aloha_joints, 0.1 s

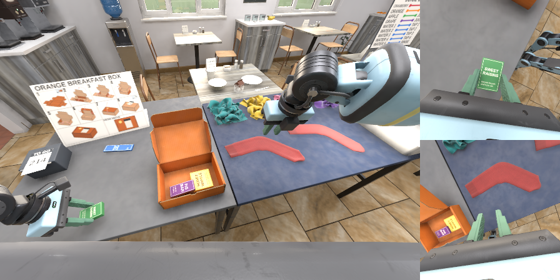R joints 121 47 -93 115 -96 85 -114, 494 -200 246, 28 1 -96, 4 -100 0, 26. L joints 92 102 -101 131 88 -48 -38, 292 395 70, 17 -32 -93, -88 -47 0, 44. Torso joints 453. Base. Head 0 48. Camera 163 0 567, 67 0 -74, 0 -100 0
[1.610, 1.779, -1.755, 2.279, 1.530, -0.845, -0.666, 0.40, 2.118, 0.817, -1.621, 2.003, -1.681, 1.483, -1.985, 0.24, 0.453, 0.000, 0.000, 0.000, 0.001, 0.837]

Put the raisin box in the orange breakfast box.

[1.621, 1.669, -1.696, 2.376, 1.351, -0.908, -0.202, 0.38, 2.119, 0.818, -1.621, 2.003, -1.681, 1.483, -1.985, 0.24, 0.453, 0.000, 0.000, 0.000, 0.003, 0.835]
